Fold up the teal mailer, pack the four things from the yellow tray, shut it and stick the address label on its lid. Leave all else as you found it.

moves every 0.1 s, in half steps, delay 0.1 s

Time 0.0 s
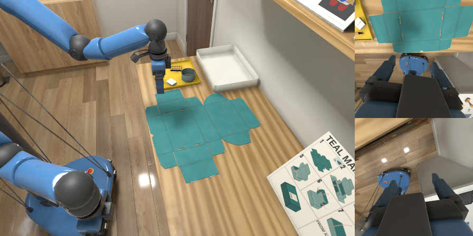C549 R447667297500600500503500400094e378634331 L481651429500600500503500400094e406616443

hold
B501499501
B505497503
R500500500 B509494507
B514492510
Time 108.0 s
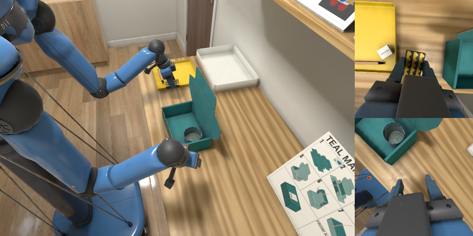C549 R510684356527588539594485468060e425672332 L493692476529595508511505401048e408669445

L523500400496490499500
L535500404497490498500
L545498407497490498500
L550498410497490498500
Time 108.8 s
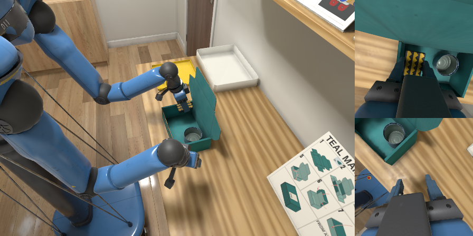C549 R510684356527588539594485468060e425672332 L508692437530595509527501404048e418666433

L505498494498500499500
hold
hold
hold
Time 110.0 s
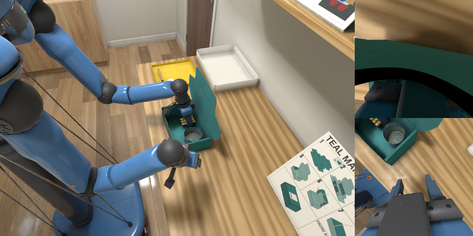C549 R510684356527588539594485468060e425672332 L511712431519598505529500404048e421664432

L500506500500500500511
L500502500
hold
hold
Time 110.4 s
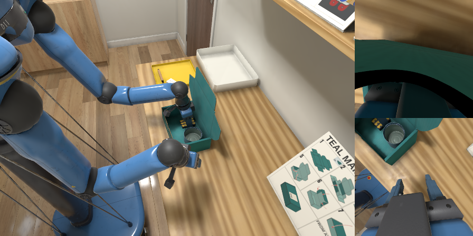C549 R510683356527588539594485468060e425672332 L511715431518598506529500404048e421664432

hold
hold
hold
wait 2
L500462500501500496500
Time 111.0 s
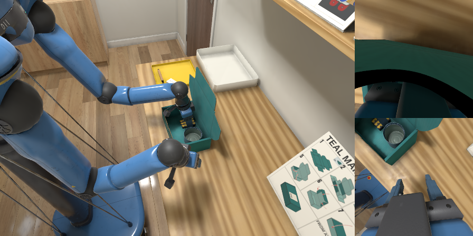C549 R510683356527588539594485468060e425672332 L511715431518598506529500404059e421664432

L500424500503500490500
L497408500504500488500
L495406504504500488494
L490422517504508491500
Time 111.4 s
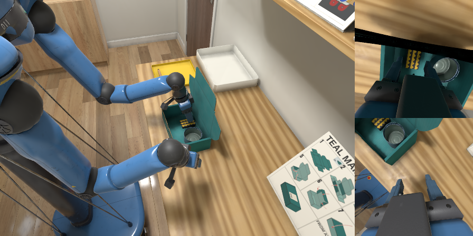C549 R510684356527588539594485468060e425672332 L511702431524597507528500404059e420665432

L480444538505516494500
L467472560504524498494
L458492576504532501497
L453500582506536502500
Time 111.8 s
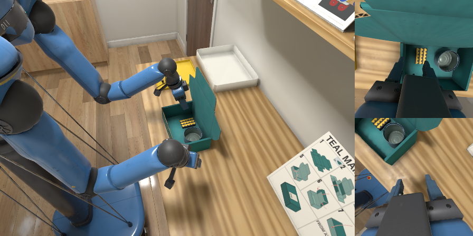C549 R510684356527588539594485468060e425672331 L505689440530595506514502401050e416667435

L453500582506536502500
L457502583506536502500
L463504585506536502500
L476510588506536502500
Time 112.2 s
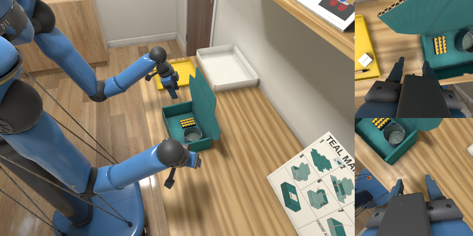C549 R510683356527588539594485468060e425672332 L495689459531595502486506401050e409669440

L486516594506534505500
L493520599506534505500
L495520600506536502500
L495520600506536502500
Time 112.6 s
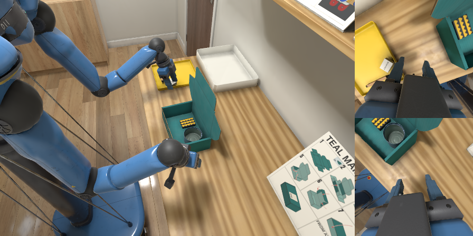C549 R510683356527588539594485468060e425672331 L492693480528596497460509409050e410668447

L495518600505534504500
L494518597506534505500
L494518590506532502500
L496510556504520501500
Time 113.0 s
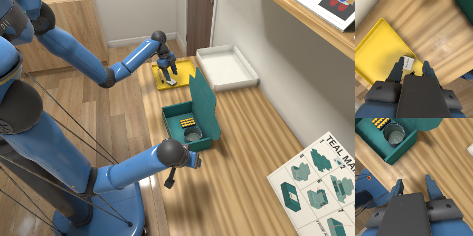C549 R510683356527588539594485468060e425672331 L491697502524597494437511423050e415664458

L498502520
hold
hold
hold
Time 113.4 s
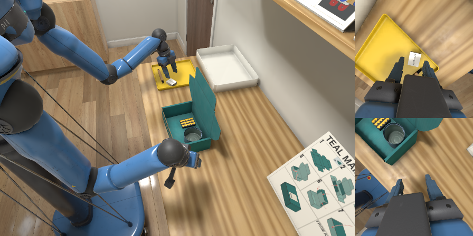C549 R510683356527588539594485468060e425672332 L490698507524597493432512427050e416662462

L502500501
hold
L499506502499500502506
L498540503493502510500
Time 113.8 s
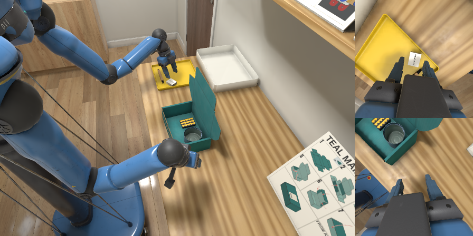C549 R510683356527588539594485468060e425672331 L490699507524597493432511427050e416662462

L496572505489502519500
L496570505491500516500
L499550502
L498528499
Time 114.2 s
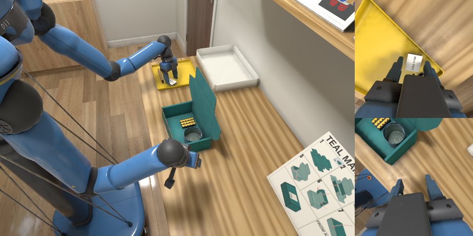C549 R510684356527588539594485468060e425672331 L490712508514598487431500427056e420659465

L498512499
hold
L500500500
L500500500500500500494
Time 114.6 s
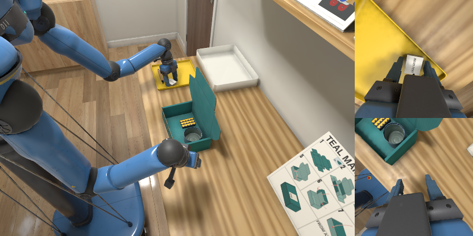C549 R510683356527588539594485468060e425672332 L490715508514598487431500427056e420659465

hold
hold
hold
L500500500500500500494
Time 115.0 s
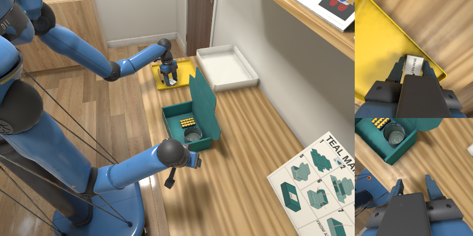C549 R510684356527588539594485468060e425672332 L490715508514598487431500427050e420659465

L500500500
L500498500500500500494
hold
L500500500500500500494
